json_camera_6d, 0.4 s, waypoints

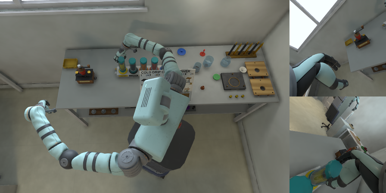R -186 -291 1456, -2 39 92, -88 43 -20, 53, tips 12 7 104, 18 72 105, 3 73 105. L -584 74 1129, 1 40 92, 47 81 -35, 40, tips 13 -13 105, 18 -66 105, 4 -65 105. Base. Camera 1419, -1 -40 -92
{"right": {"position": [-0.186, -0.291, 1.456], "rotation": [0.474, 0.814, -0.336, -0.881, 0.430, -0.200], "gripper": 0.053, "thumb": [0.012, 0.007, 0.104], "index": [0.018, 0.072, 0.105], "middle": [0.003, 0.073, 0.105]}, "left": {"position": [-0.584, 0.074, 1.129], "rotation": [0.882, -0.435, 0.182, 0.471, 0.808, -0.354], "gripper": 0.040, "thumb": [0.013, -0.013, 0.105], "index": [0.018, -0.066, 0.105], "middle": [0.004, -0.065, 0.105]}, "base": [0.000, 0.000, 0.000]}

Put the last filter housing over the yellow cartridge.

{"right": {"position": [-0.186, -0.286, 1.467], "rotation": [0.473, 0.815, -0.335, -0.881, 0.430, -0.199], "gripper": 0.038, "thumb": [0.013, 0.022, 0.103], "index": [0.017, 0.063, 0.105], "middle": [0.004, 0.068, 0.104]}, "left": {"position": [-0.584, 0.074, 1.128], "rotation": [0.882, -0.435, 0.182, 0.471, 0.808, -0.354], "gripper": 0.040, "thumb": [0.013, -0.013, 0.105], "index": [0.018, -0.066, 0.106], "middle": [0.004, -0.065, 0.105]}, "base": [0.000, 0.000, 0.000]}
